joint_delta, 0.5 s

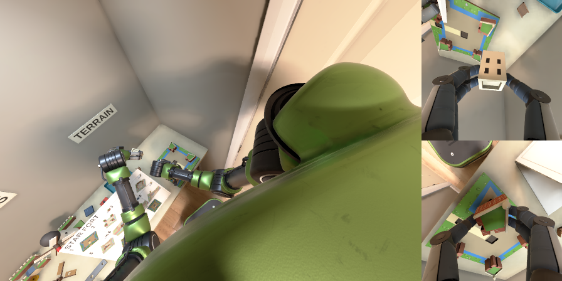R joints -36 8 76 -21 -108 -34, 425 -18 887, 11 10 -99, 35 93 13, 45, tips 0 -31 145, 12 31 147, -12 31 147. L joints -13 5 108 -15 -68 -119, 595 87 1096, 28 -39 -87, 80 61 -2, 35, tips 0 26 145, 12 -26 146, -12 -26 146. Torso joints 820. Base. Camera 86 -40 1809, 38 -31 -87, -62 -78 0

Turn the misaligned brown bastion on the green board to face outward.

R468518458376577240485t500511498i500491498m500490498 L500500500500500500485t500489497i500510497m500511497
